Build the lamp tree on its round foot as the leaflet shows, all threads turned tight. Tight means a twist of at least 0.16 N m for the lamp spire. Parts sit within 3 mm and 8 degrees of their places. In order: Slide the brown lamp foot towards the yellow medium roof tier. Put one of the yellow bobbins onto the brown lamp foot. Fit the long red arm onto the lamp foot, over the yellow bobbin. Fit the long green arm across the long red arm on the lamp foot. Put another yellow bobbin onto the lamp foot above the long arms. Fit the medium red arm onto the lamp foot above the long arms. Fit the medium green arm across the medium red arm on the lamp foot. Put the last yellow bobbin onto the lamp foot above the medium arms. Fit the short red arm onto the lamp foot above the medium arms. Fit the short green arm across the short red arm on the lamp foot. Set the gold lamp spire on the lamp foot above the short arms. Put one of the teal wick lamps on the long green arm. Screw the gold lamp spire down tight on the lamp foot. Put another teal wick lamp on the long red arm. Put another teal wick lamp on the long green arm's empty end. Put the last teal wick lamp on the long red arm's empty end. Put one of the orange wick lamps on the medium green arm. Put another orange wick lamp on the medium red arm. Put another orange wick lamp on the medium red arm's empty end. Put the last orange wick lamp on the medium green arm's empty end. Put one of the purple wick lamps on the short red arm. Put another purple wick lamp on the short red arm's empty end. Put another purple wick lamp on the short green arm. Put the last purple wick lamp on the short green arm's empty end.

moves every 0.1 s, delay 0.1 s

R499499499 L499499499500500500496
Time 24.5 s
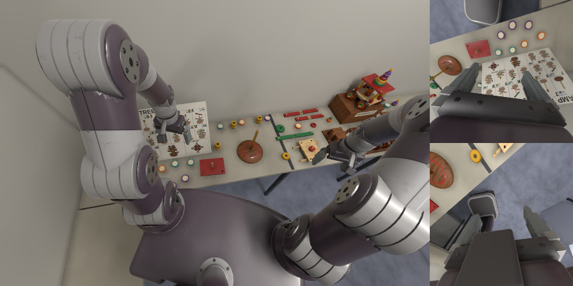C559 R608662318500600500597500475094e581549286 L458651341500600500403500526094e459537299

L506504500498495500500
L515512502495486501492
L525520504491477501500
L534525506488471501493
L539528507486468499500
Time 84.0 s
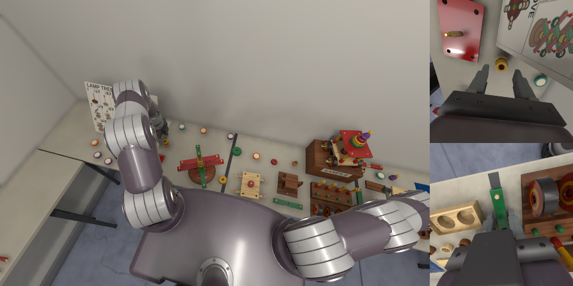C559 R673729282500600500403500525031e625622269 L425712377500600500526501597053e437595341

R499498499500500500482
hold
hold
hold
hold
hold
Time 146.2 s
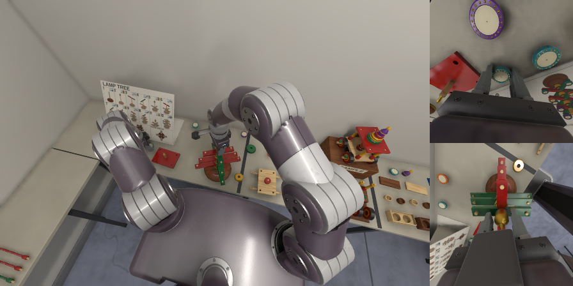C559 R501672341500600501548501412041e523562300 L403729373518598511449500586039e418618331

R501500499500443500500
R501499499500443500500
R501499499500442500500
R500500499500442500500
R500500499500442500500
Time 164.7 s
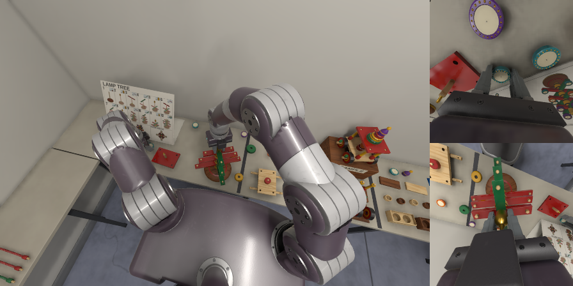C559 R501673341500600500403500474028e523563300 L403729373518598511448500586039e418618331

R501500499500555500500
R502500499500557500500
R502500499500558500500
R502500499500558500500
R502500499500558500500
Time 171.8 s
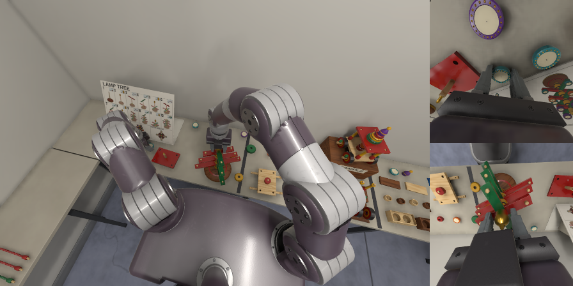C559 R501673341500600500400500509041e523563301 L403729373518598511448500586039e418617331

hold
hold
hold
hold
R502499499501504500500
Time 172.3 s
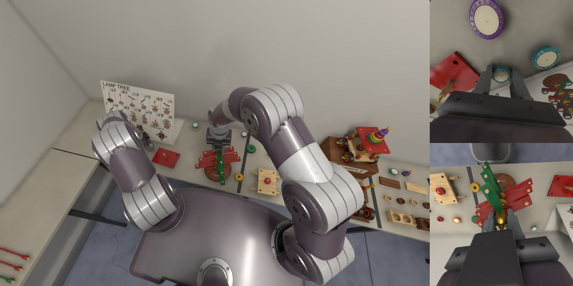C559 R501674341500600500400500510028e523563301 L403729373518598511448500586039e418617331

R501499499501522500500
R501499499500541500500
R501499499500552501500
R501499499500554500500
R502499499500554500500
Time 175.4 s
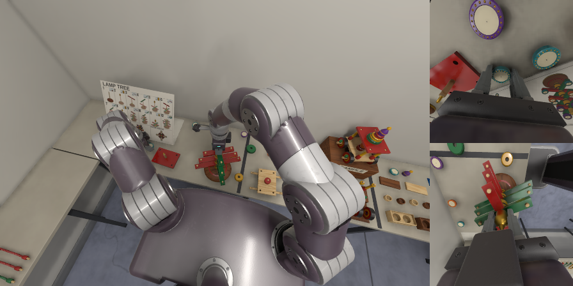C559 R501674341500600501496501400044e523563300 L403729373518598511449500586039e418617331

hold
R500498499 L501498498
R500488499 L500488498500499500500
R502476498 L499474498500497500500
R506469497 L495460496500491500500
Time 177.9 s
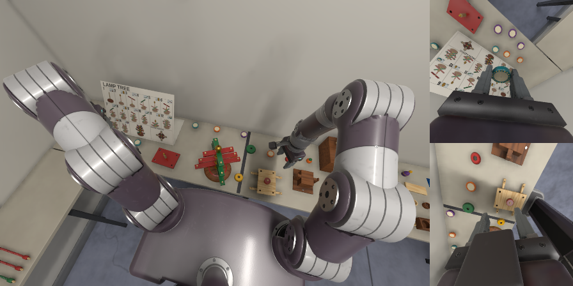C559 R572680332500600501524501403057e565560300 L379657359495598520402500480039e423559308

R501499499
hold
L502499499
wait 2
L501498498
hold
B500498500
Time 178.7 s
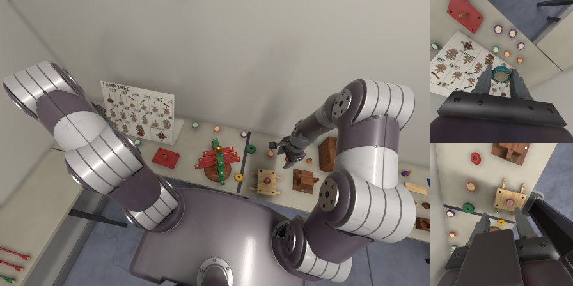C559 R572680332500600501524501403057e565560300 L380657359495598520402500480039e423559308

B500493500
B499486500
B498478500
L503497498500500501500 B498469500
B498462500
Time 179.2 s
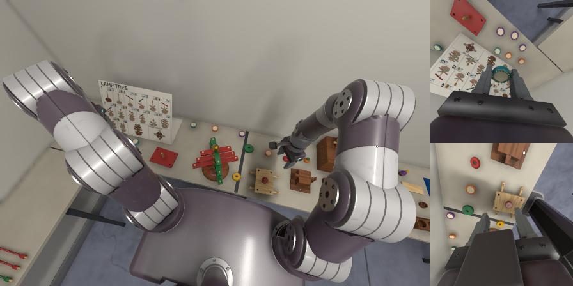C559 R573680331500600500524500403057e566560300 L380657358496598520402500480039e425558307

B497455500
B497450500
B497444500
B496439500
B496434501
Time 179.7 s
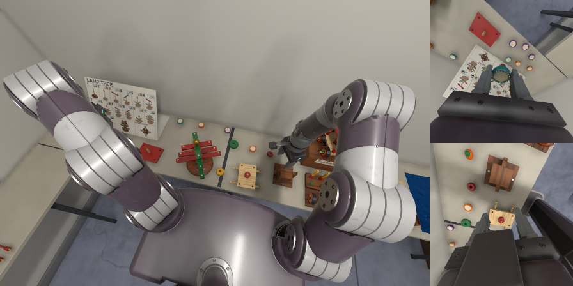C559 R573680331500600501524501403057e565560300 L380657359495598520402499480039e424558308

B496431501
L502498498 B496428500
B495426500
B495425500
B495426500
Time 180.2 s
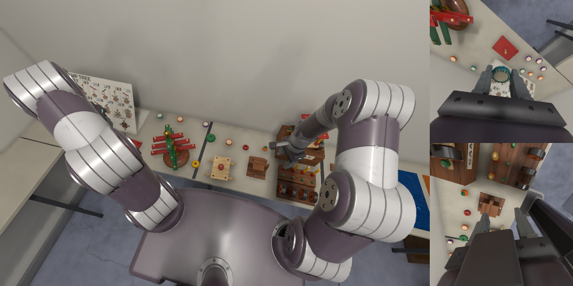C559 R573680332500600501524501403057e565560300 L380657358495598520402499480039e423558308

B495426500
B496427500
B496430500
B496434500
B496437501
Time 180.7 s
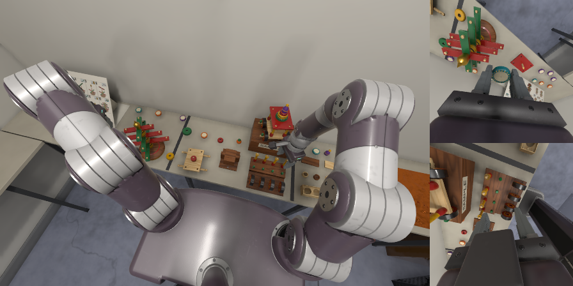C559 R572680332500600501524501403057e564560301 L379657359495598520402499480039e422559308

B497442501
B497448500
B497454500
B497460500
B498467500
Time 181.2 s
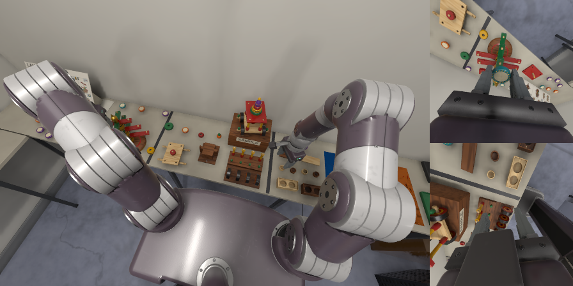C559 R572680332500600501524501403057e564560301 L379657359495598520402499480039e422559308

B498475500
B499483500
B499491500
hold
hold
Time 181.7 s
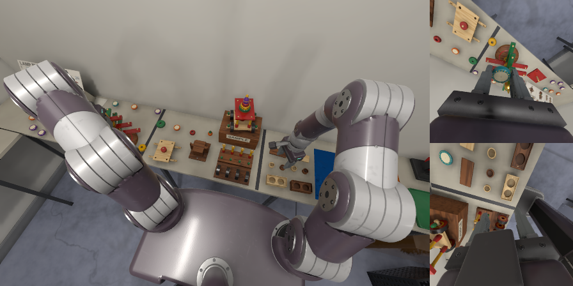C559 R572680332500600501524501403057e563560301 L379656359495598520402499480039e422559308

hold
hold
hold
hold
R501502499 L501501498
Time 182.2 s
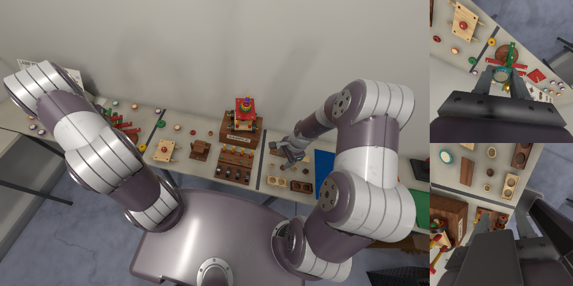C559 R572680332500600501524501403057e565560300 L380657359495598520402499480039e423559308

R500508499e500509500 L500508499e500509500
R500517499e500517500 L500516499e500518500
R500523499e500523500 L501523499e500523500
R501525499e500525502 L501524499e499524501
R501524498e500524501 L501524498e499523501
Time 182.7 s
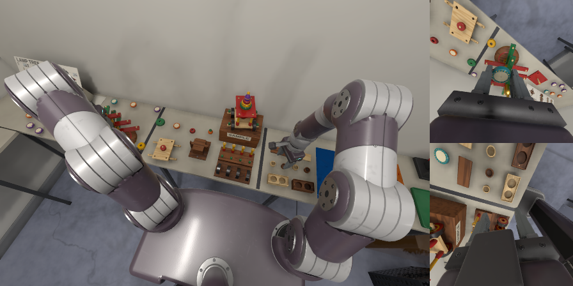C559 R572681332500600501524500403057e565561301 L379658359495598520402499480039e423559308

R501519498e500520499 L501518498e501520499
R501510499e499512497 L501509498e502514498
hold
hold
hold
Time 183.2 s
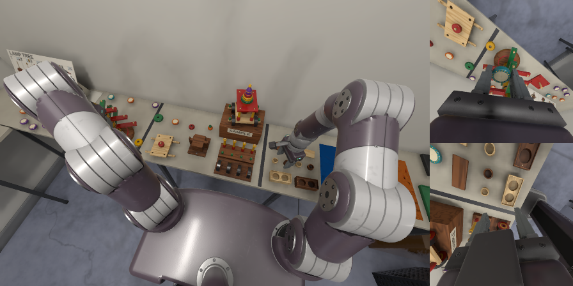C559 R572680332500600501524501403057e565560300 L380657358495598520402499480039e423558308

hold
R501500501 L500501499
R507499510500498499500 L497510496
R514499521501496497500 L493522492
R521501534501495496500 L488534489
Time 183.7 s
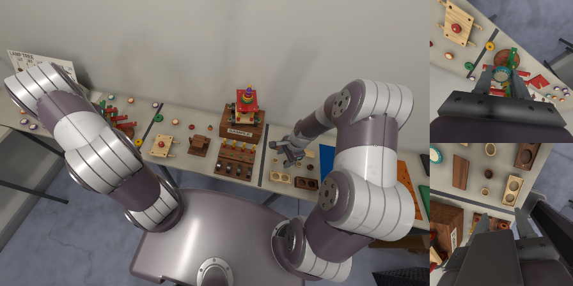C559 R573680334501600501525500403057e565561301 L379659358495598520402499480039e422560308

R524504541502494495500 L485540488
R526508544502493495500 L484543487
R526511544502492495500 L485541488
R526516543503492495500 L487534497
R526520542503492495500 L490526508
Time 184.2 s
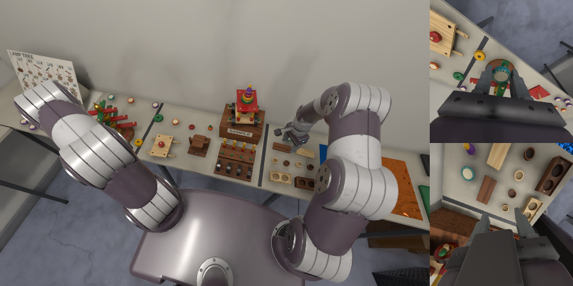C559 R585683354508600503536500407057e569571310 L372679353496598520402500480039e413573310

R525524541503493495500 L493516515
R523526540504493494500 L496509517
R521526536504493495500 L499503511501500500500
R518525530503494496500
R512524518502496497500
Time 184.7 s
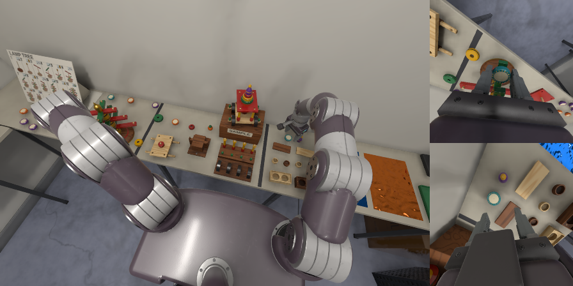C559 R597695375516598508548500412057e573593320 L368688358495598520402499480039e409582315

R506522507
R502514501
L500499499
hold
R500499499501500500500
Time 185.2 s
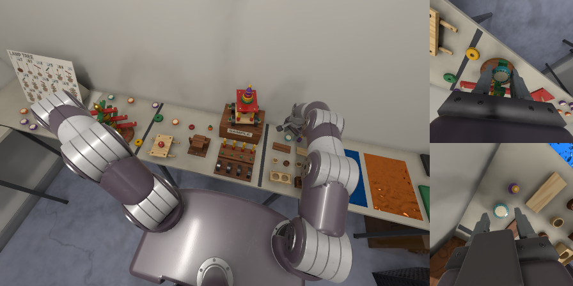C559 R600704380518598510551500414057e574605322 L368688359495598520402500480039e409582315

hold
hold
R500511499 L500503499
R500521500 L499507499
R500525500 L500509499
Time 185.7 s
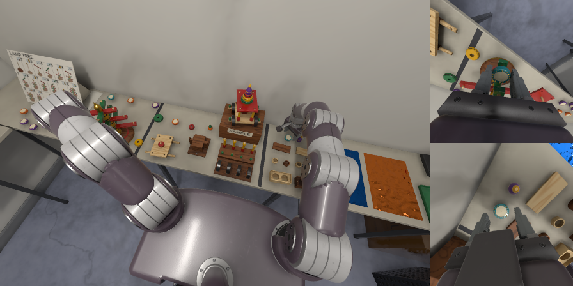C559 R600707381518598511551500414057e574609323 L368689359496598520402500480039e408584316

R500520500 L500507499
R500512498 L501504498
hold
hold
R500499499500500500475
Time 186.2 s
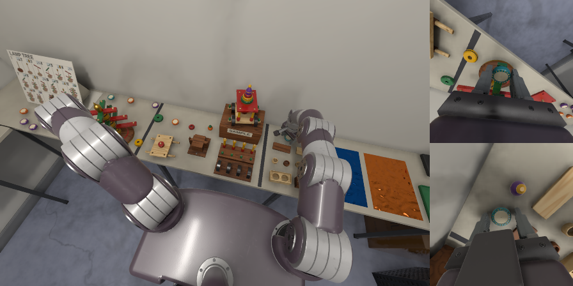C559 R599714381518598511551500414057e573614323 L368692359495598520402500480039e408585316

hold
hold
hold
hold
hold
R501499499501500500490 L501499499500500500517
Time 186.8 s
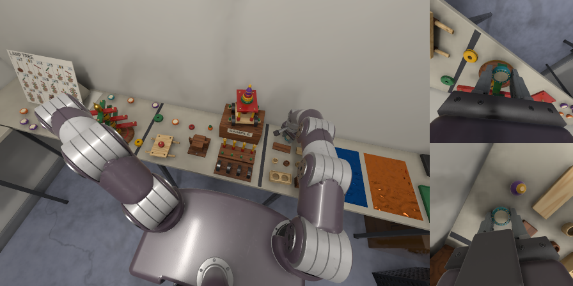C559 R599714381518598511551500414039e573614323 L368692359495598520402500480039e408585316

hold
hold
hold
R500492498 L501494496
R500480497 L503485489500502500500
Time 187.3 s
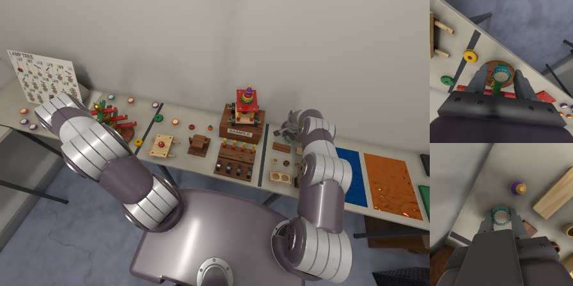C559 R599714381518598511551501414039e574614323 L368692359496598520402500480056e408585316

R498466494 L507481480499508500500
R495457487499501501500 L512485470496518500500
R491453481499502501500 L516494464494526500500
R488452477499503500500 L516501463493530500500
R487453475499503500500 L516509465493531501500
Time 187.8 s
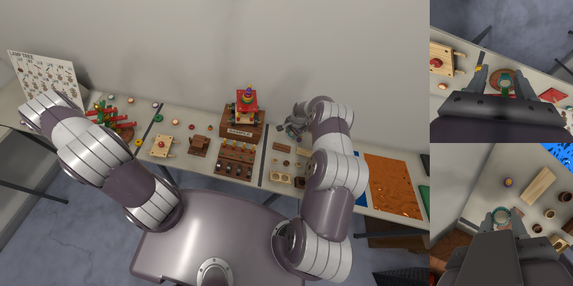C559 R597695375518598512549501413039e572594320 L373686346500599515400499508056e410577310

R488453475499503500500 L515515467493531501500
R488453475499503500500 L514519469494531502500
R488452475499504501500 L513520470494531503500
R488453474499504501500 L512519473495527503500
R487453473499503500500 L510515478496522503500
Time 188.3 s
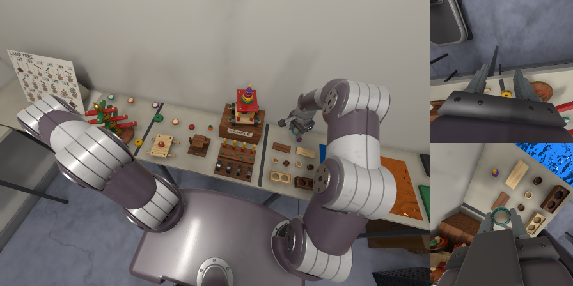C559 R590671363519598511544501410039e567569309 L380695330502600503420500560056e410578307

R485458469499503500500 L506509485498514503500
R482466463499503501500 L503503493499506501500
R479478457499504501500 L501500498
R476488454499504500500
R478496456499503500500
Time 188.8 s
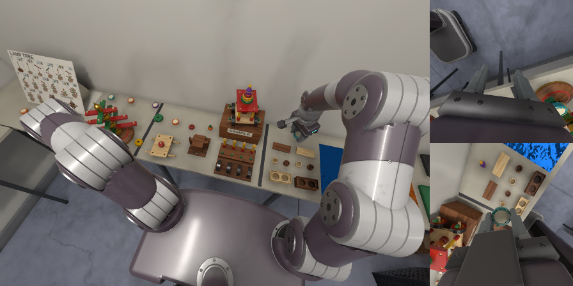C559 R581654345519598510538501408039e560550293 L382699326500600500431500573056e410580307

R482499463499502501500
R489500475
hold
R499500497
hold
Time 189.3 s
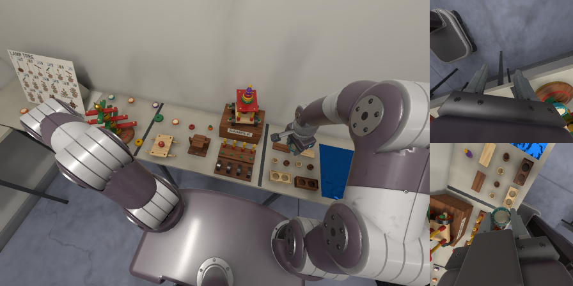C559 R574653333519598508536501407039e556545283 L382699326500600500431500572056e410580307

hold
hold
hold
B500503500
B501508500
B501514500
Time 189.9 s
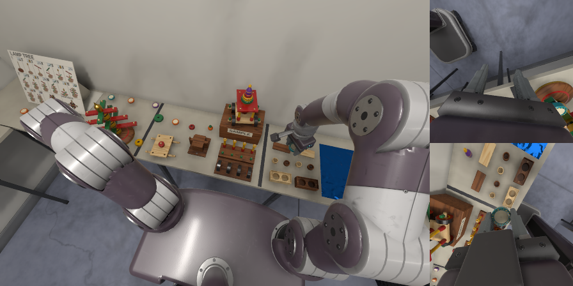C559 R573654333519598508536501407039e556545283 L382699326500600500431500572056e410580307

B502520500
B502525500
B503531500
B504536499
B504541499
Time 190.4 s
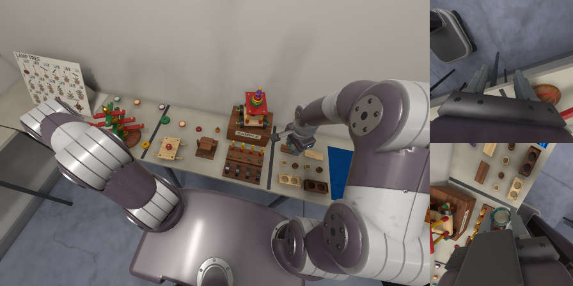C559 R573653333519598508536501407039e557545282 L382699326500600500431500572056e411580306

B504546500
B505551500
B506554500
B506558499
B506562499
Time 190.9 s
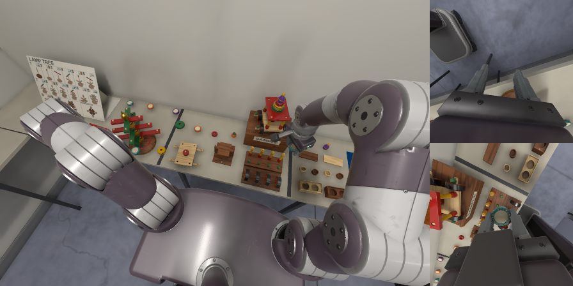C559 R574653333519598508536501407039e559545282 L382699326500600500431500572056e413580306

L500499499 B506565499
B506567500
B506570500
B507572499
B507573499
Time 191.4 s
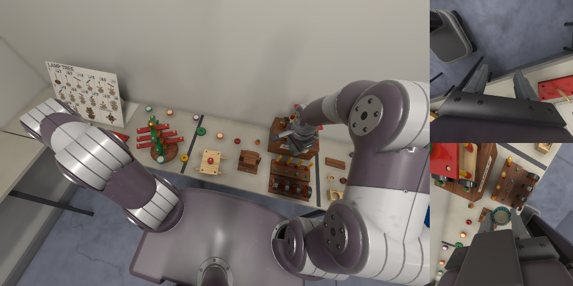C559 R573653333519598508536501407039e556545283 L382699326500600500431500572056e410580307

B507573499
B507574500
B507573500
B507572499
B507572499
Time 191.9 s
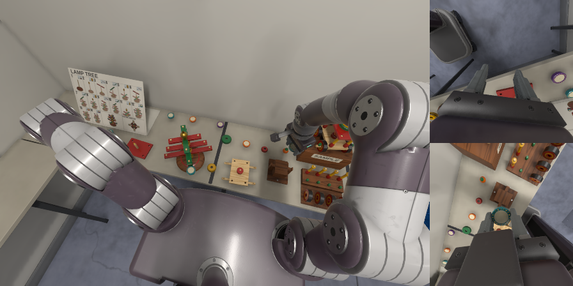C559 R574653332519598508536501407039e556545282 L382699326500600500431500572056e410580307

B507571499
B507568500
B506565500
B506563500
B506560499
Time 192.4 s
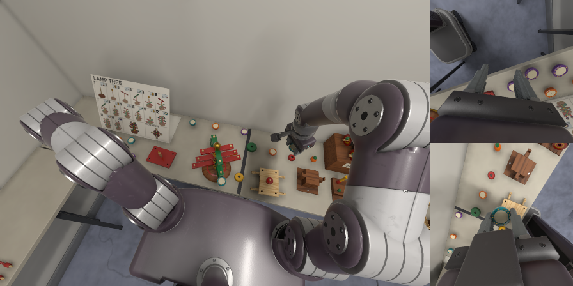C559 R574653332519598508536501407039e560545281 L383699325500600500431500572056e414580305

B506556499
B505551499
B504547500
B504542500
B504538500
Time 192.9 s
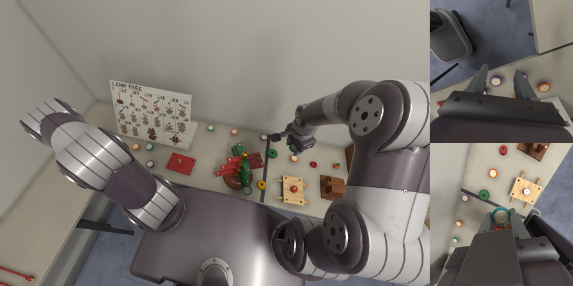C559 R574653332519598508536501407039e559545281 L383699325500600500431500572056e413580306

B503533500
B502527500
B502521499
B502515499
B501510500
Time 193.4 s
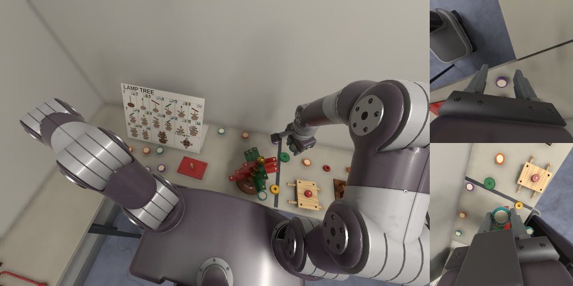C559 R574653332519598508536501407039e558545282 L383699325501600500431500572056e412580306

hold
hold
hold
hold
hold
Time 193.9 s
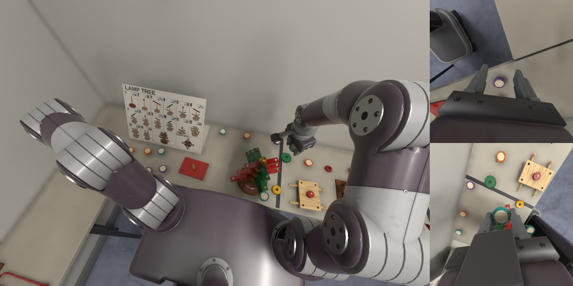C559 R574653333519598508536501407039e556545283 L382699326500600500431500572056e410580307

hold
R486499502500501500500 L512499509501508499500
R472500505 L525499519502517497500
R458500508500502500500 L537499528503524496500
R450500510500502501500 L543500532503528495500
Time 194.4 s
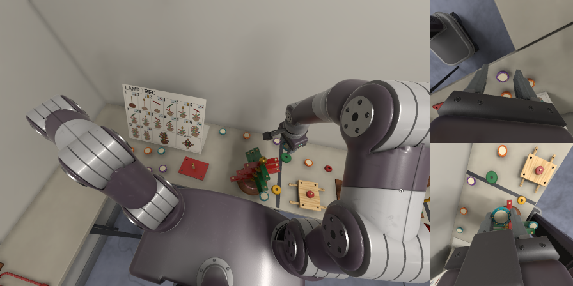C559 R566653334520598508535500406039e553545283 L388699331503600501443501582056e412580309

R446500511500502501500 L546500535503531494500
R445500511500503501500 L547499536503531493500
R444499509500503501500 L547499535502531493500
R445499505500502502500 L546499533501531493500
R446501497501502502500 L543499530501529493500
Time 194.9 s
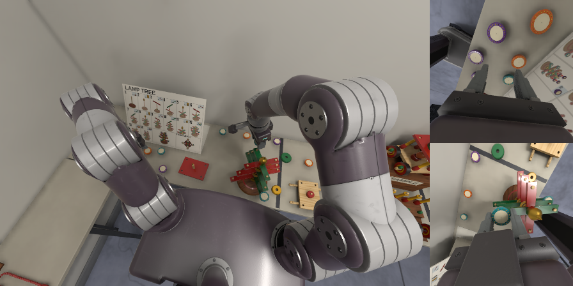C559 R534653339520598506530500405039e538549288 L414700351515599499500501600056e425582323

R449505488501503501500 L537502525500524494500
R459517477500503501500 L523509516500515496500
R471530470500503501500 L511516507501507497500
R480538467500503501500 L504512502
R484542465
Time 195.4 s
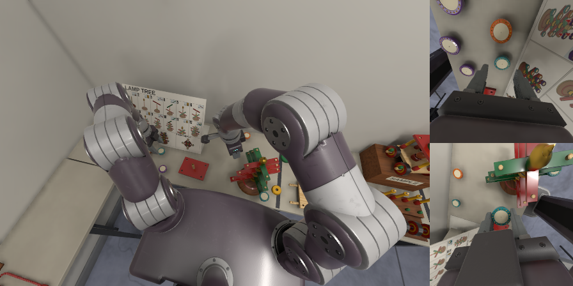C559 R516662330520598506526501403039e529552287 L424704358521598494524501597056e430588329

R486543465499502501500 L501499499
R488542466500503501500
R496537473
R505530481500502501500
R515520491 L501499499
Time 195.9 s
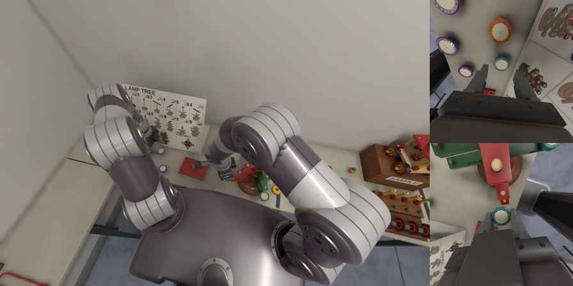C559 R511683315520598505522501402039e519563288 L424705359521598495524500597056e430589329

R519511499
R514504501
R506501500
hold
hold
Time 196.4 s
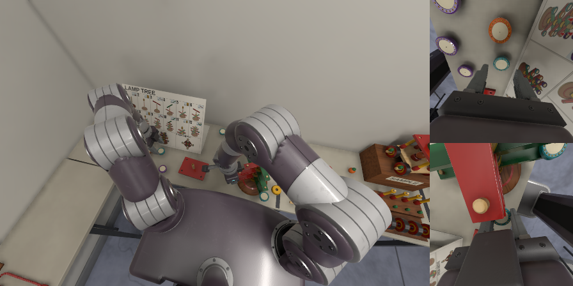C559 R516688315520598505521501402039e520567291 L424705359521598495524500597056e430589329

hold
hold
R501503499 L501510499
R502507499 L501521499500500501500
R501509500 L500525499
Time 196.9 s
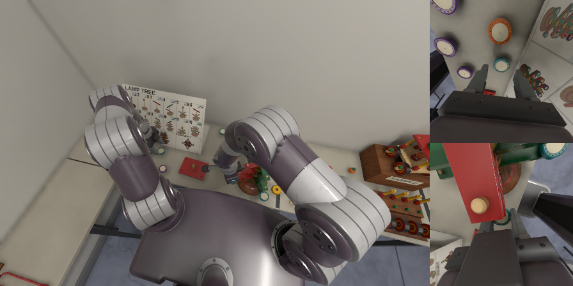C559 R516689315520598505521501402039e520567291 L424708359521598495524500597056e429590330

R501508499 L500520499
L500511499
R501501498 L501503499
hold
L501499498500500500475
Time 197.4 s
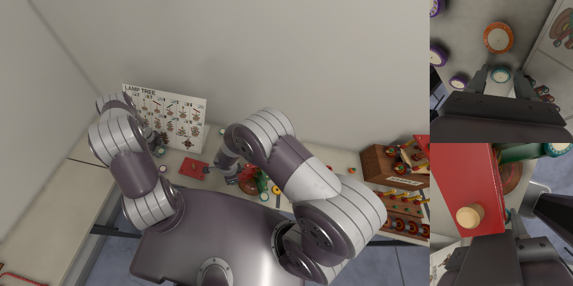C559 R517692315520598505521501402039e520570292 L424715359520598495524500597056e429597332

hold
hold
hold
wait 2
R501499499500500500517
hold
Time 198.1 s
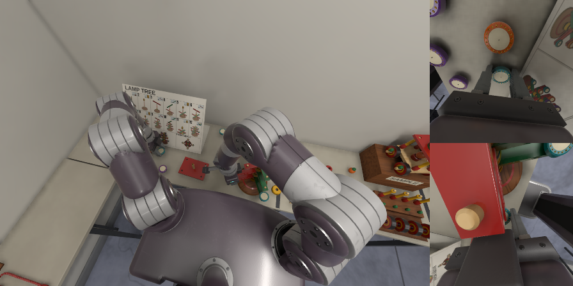C559 R517692315520598505521500402044e519570292 L424715358520598495524501597039e429598332

hold
hold
R497493499 L502492499500501500500
R491481500500499500500 L504479498
R488468505500496501500 L514470494500504500500
R488458513500493502500 L530470487500508500500
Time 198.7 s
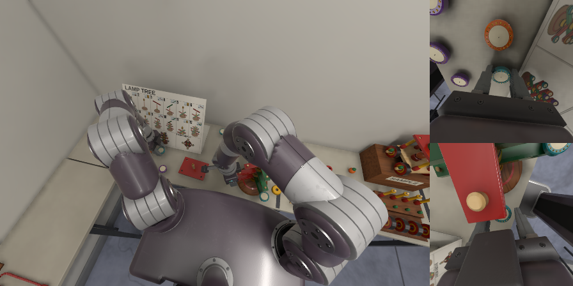C559 R514687315520598505522500403056e520565289 L426710358520598495525500597039e431591330

R489453520499490502500 L543474482500512500500
R490451525499489502500 L549478481499514499500
R495452529499487502500 L551481480499515499500
R503453531499486502500 L551482480499515499500
R517460531498485502500 L551482480500514499500
